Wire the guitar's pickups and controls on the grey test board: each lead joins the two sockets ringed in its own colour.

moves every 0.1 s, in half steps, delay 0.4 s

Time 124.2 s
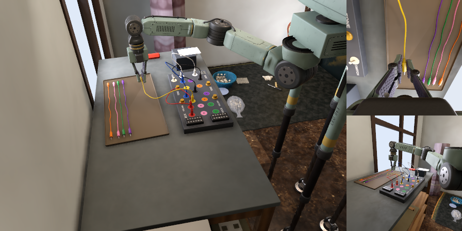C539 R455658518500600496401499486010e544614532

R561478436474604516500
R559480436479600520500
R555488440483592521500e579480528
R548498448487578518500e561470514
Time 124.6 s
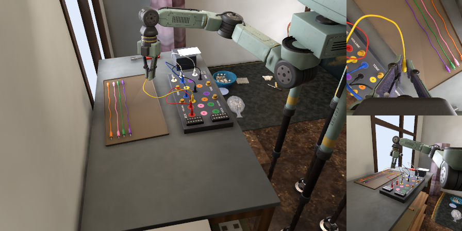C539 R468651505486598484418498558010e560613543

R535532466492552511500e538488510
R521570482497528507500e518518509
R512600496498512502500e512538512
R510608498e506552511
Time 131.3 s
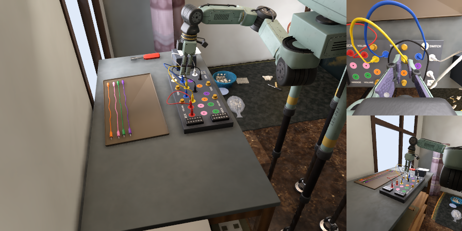C539 R504650518485599497484501599015e594614554

R440460439501536496500e421448462
R418486418501548494500e389470455
R408500407499556494500
R401518400499562494500
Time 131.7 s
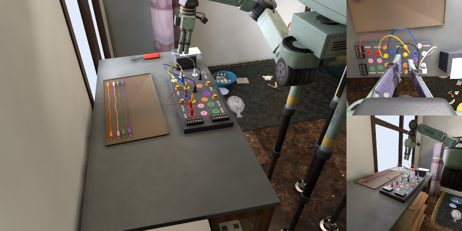C539 R500623514486599498492501600015e586596547

R406536404499564496500
R413562411497564496500
R418582418497562496500e413516437
R421596424495562497500e417526438
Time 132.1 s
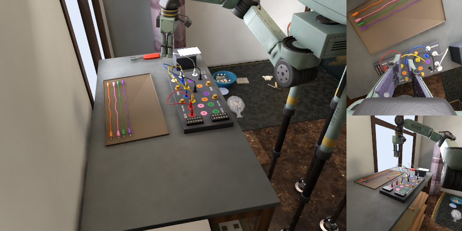C539 R484622498490600502525501597015e568591539

R423598425496562499500e421536438
R425598425496562499500e427544437
R427598427496560499500e428550433
R433590434494554499500e439550435
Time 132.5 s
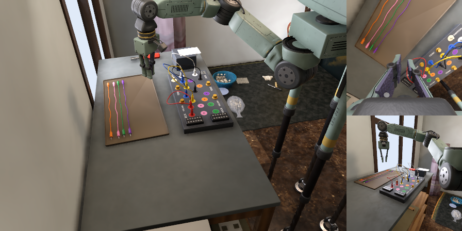C539 R464638477497600504570499572015e542592521

R440584443494548501500
R461568462496532501500
R481554481498516502500
R493530497500506502500
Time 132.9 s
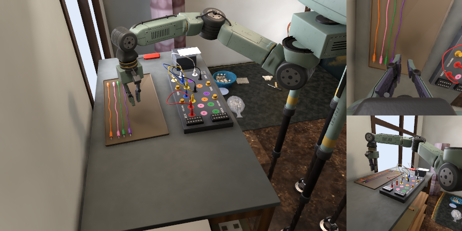C539 R451655463500600502591499541015e530599510

hold
hold
hold
hold
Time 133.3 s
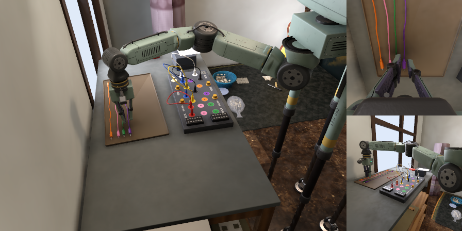C539 R444668456500600500598500521015e523608501

R502512489
R507524479
R506530475
R505526481
R504526487e497502496
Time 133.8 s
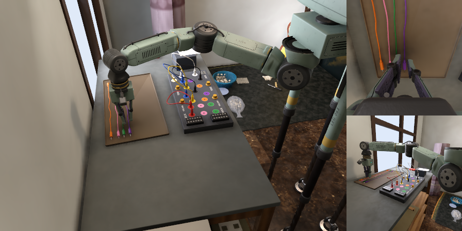C539 R444669456500600500598500521015e522609501

R501522494e500504500
R502512500
R504506501
R502508502
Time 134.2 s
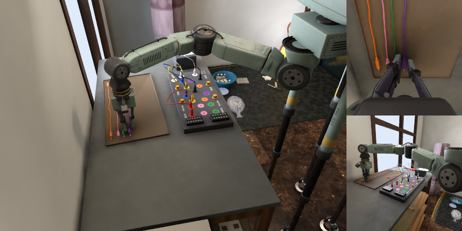C539 R445674451500600500598500521015e522611500

R502512500
R500512500
hold
R500504500500502500495
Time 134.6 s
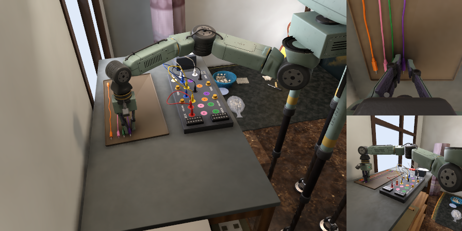C539 R446677451500600500598500521015e522612500

hold
R500504500500500500495
hold
R500500500
R500484500
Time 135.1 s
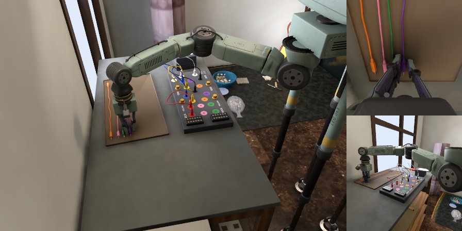C539 R446678451500600500598500521015e522612501

R500466500
R500456502
R500460500
R500476500
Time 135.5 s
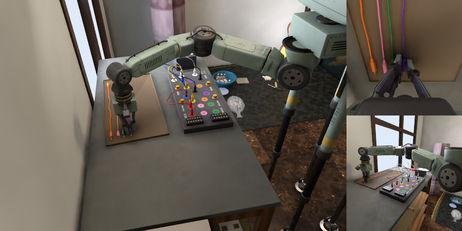C539 R446677451500600500598500521011e522612501

hold
hold
hold
R510486498500494500500e507484505
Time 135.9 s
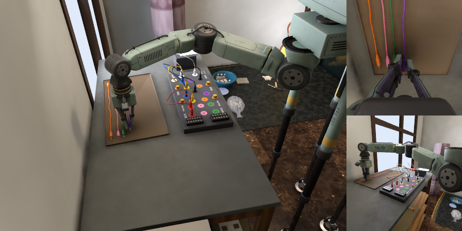C539 R446670451500600500598500521011e522609500

R522468497500486500500
R540454496502472502500
R556454495507456503500
R570476495513438506500e535464539
R580500495518424511500e534486549
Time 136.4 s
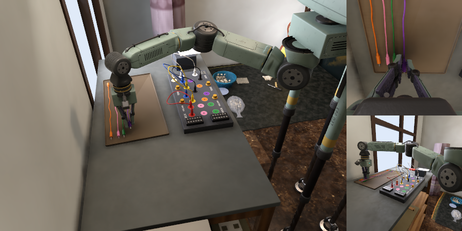C539 R448666451500600500597500526011e523606501

R587516498521414517500e539506565
R591518500520408521500e548506571
R593518499514408524500e561502575
R591520500510410525500e572508582
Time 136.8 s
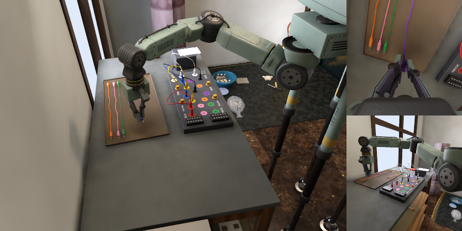C539 R462661450493599507577501563011e530600510

R585520500506416523500e576518581
R571518503501432520500e572524569
R553522502500456512500
R537522502499476506500
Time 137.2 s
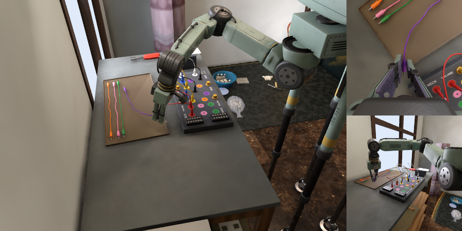C539 R482665450469595506520501598011e543601526

R523516502
R514504502500498498500
R512490502501500494500
R512478502502500489500
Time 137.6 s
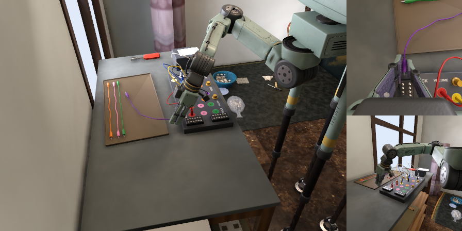C539 R493668450459591494486500599011e553605536

R517478503503502479500
R517480503503502471500
R516486501504500465500
R516488501506500465494e474484476
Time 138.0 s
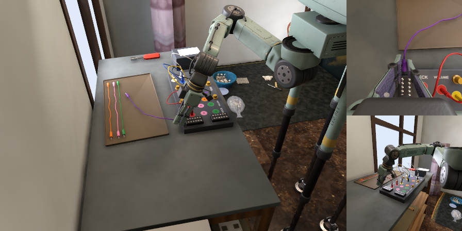C539 R496668451460592493483500599011e555606538

R510472500504500477494e487476482
R504450501501500492495
R503428506
R508420515e517484505
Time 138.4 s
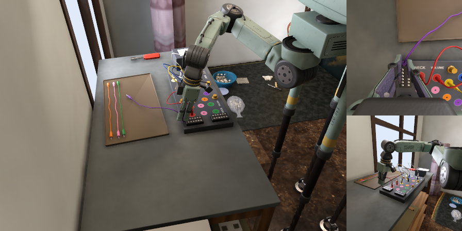C539 R500664452483599497484500599011e551603534

R521438545502500502500e541500530
R539464577e571512551
R553478605500500502500e604524566
R560480620498500502500e627534569
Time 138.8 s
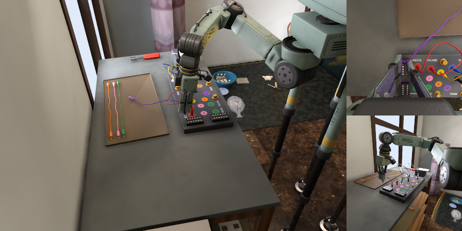C539 R501650453487599497484501599010e553598534

R563480628e635540559
R565480629500500502500e637544547
R562482622e632532529
R554488607502500502500e618524515
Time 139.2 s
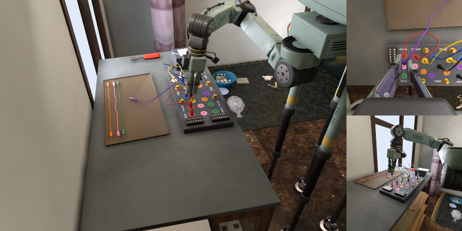C539 R510644470485599497484501599010e566601542

R539510577
R523540543
R509580521
R501600506e521554507
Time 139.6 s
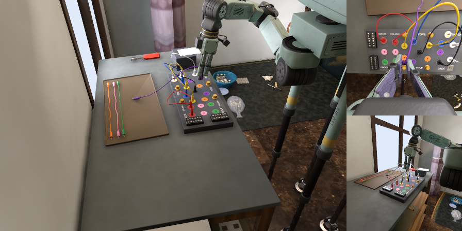C539 R522640496483598496484501599010e594609553

R500590500
R500562500
R500532500
R500510500
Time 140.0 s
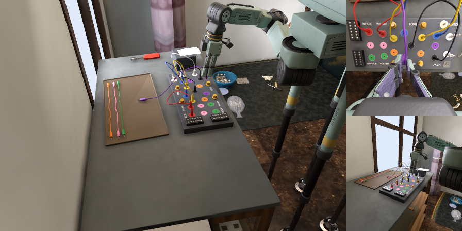C539 R527651504483598497484501599010e607618555

hold
hold
hold
hold
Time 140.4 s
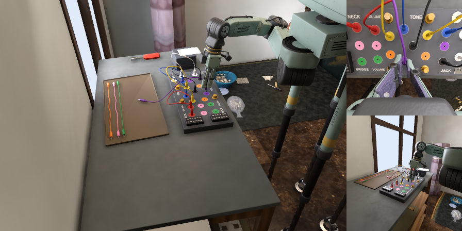C539 R527663504483598497484500599010e609626555

hold
hold
hold
R504500501500488510500
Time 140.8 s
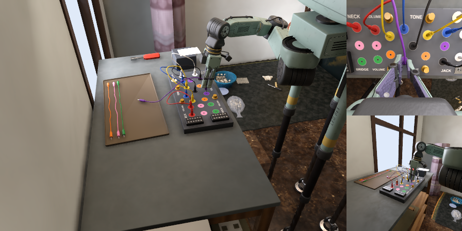C539 R527663504483598497484500599010e609626555

R508498501500474522500
R511496502498466527500
R511496502498468525500
R504498501498480514500
hold
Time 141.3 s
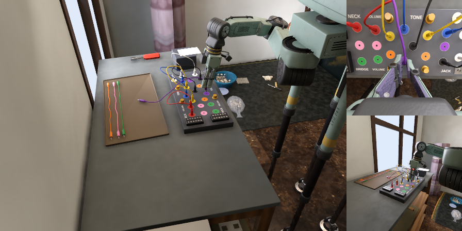C539 R527663504478598496478499598010e614630555

hold
hold
hold
hold
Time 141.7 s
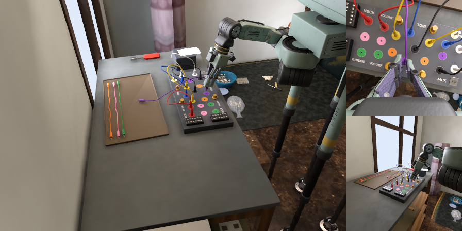C539 R529662504466593489461496592010e622639553

hold
hold
hold
hold
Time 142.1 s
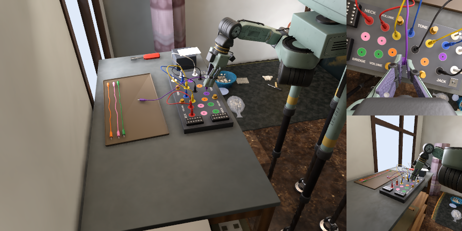C539 R529662504466593489461496592010e622639553

hold
hold
hold
hold
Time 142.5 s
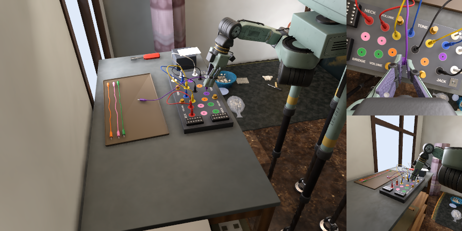C539 R529662504466593489461496592010e622639553

hold
hold
hold
hold
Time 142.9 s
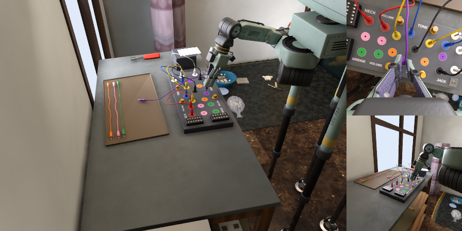C539 R529662504466594489461496592010e622639553

R502506500e506498499
R502512500
R500514500
R500516500
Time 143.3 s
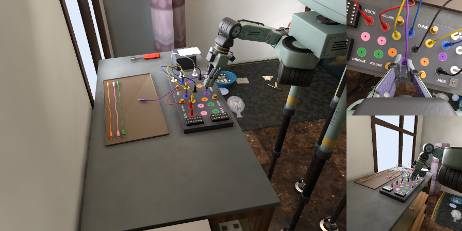C539 R529662504466594489461496592010e622639553

R500516500
R500516500
R500518500
R500520500
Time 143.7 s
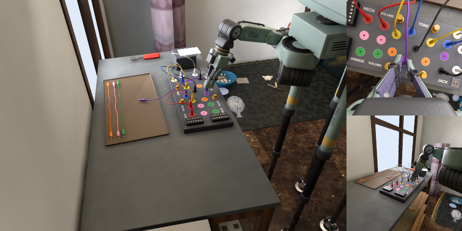C539 R529664504466594489461496592010e623640553

R500520500
R500522500
R500518500
hold
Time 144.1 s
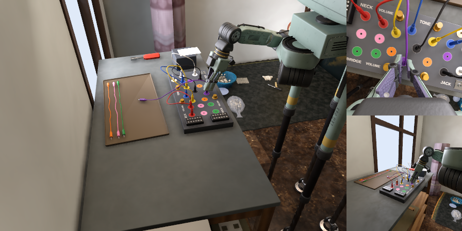C539 R529667504466593489461496592010e624642552

hold
hold
hold
R500510500501500496510
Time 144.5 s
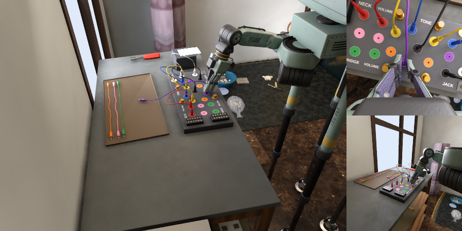C539 R529669504465593489461496592010e625644552

R500508500501500496505
R500504500
R500490500
R500470500
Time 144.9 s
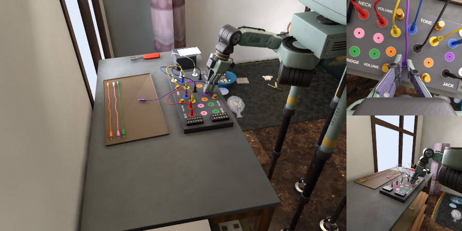C539 R529669504465593489461496592010e625644552

R500448500e491462508
R500416500e485440510
R500388500e475426510
R500370500
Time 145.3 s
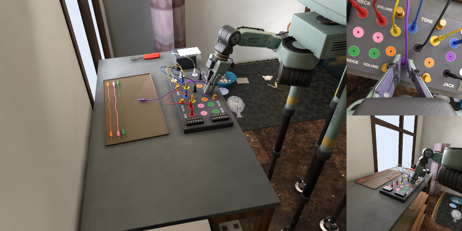C539 R529669504467594489461496592015e623642552

R498364500e472412502
R490376500500494500500e467418499
R477392498500486498500e451430498
R451430496501468494500e435438496
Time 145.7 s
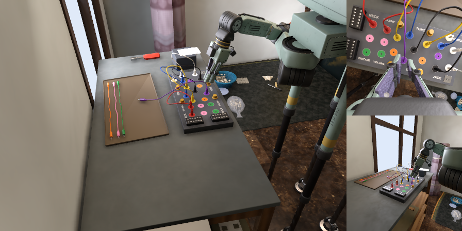C539 R529649504467594490461496592015e618627554

R420462497503448493500e416448493
R390484495507426491500e382452487
R369498493509412491500e354460475
R357502491511406492500e337466459
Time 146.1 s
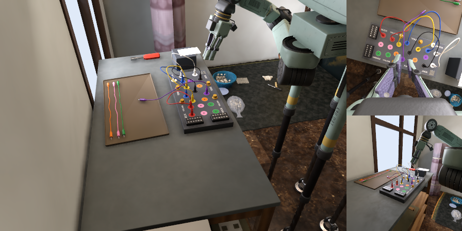C539 R527626504468594488456496590015e612614554

R354506489514404496500e339464441
R371518490516406497500e358480434
R385536490516404501500e372502434
R410574492517404503500e409512450
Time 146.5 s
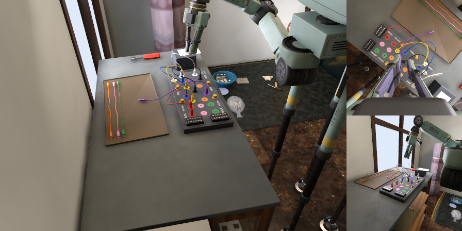C539 R506621503483596479419498558015e588604551

R432608495515404506500e440526469
R449628498515404508500e459548486
R453636497514404510500e465562494
R461622496512414510500e478560500
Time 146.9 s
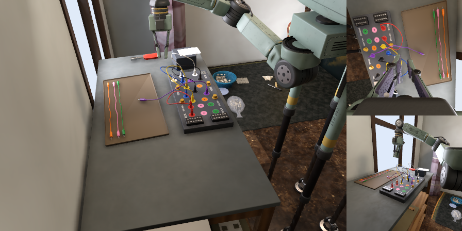C539 R478624501500598483400499492015e557600537

R467608497510426511500e484552501
R480584499505450507500
R492558499501476504500
R498530500
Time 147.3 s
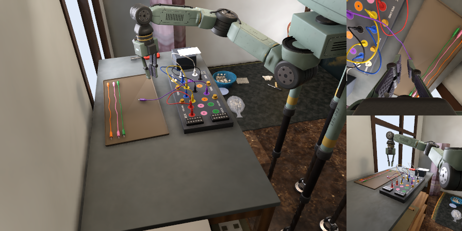C539 R465652499504600496434500425015e545612532

R500512500
hold
hold
hold
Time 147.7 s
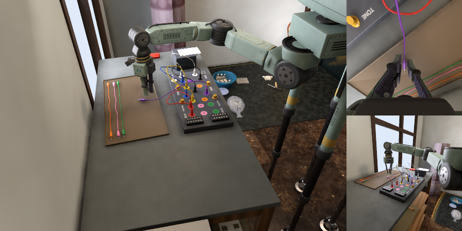C539 R461666499501600500460500408015e544618532

R490512504
R481524507502500502500
R477534510
R481536507
R488534504
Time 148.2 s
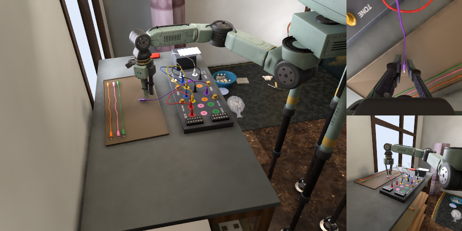C539 R461668499500600500461500408015e544619533

R494528503e500506500
R498516500e502504502
R500504500e502502502
hold
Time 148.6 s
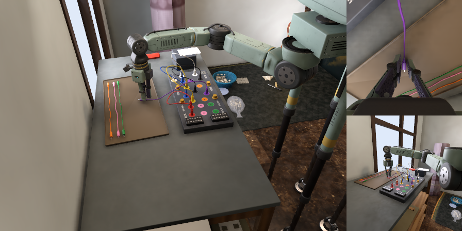C539 R457675500500600501461500408015e541623531

hold
hold
R500502500500500500495
hold
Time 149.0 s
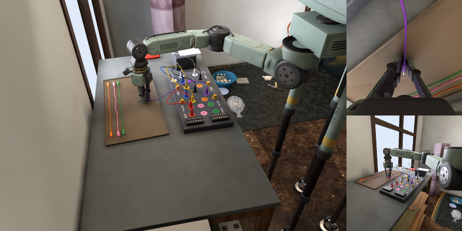C539 R456678501500600501461500408015e541623531

hold
hold
R500492500
R500474500
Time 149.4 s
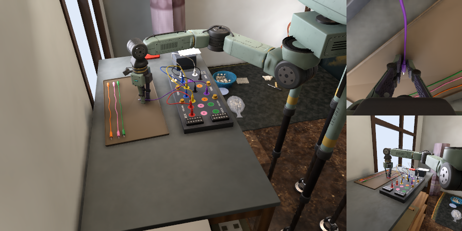C539 R456678501500600501461500408014e541623531

R500458500
R500454500
R500468500
R500486500
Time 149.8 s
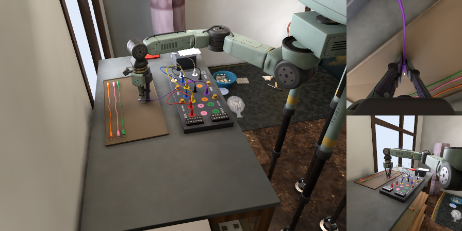C539 R456677501500600501461500408011e541623531

hold
R500500500
hold
hold
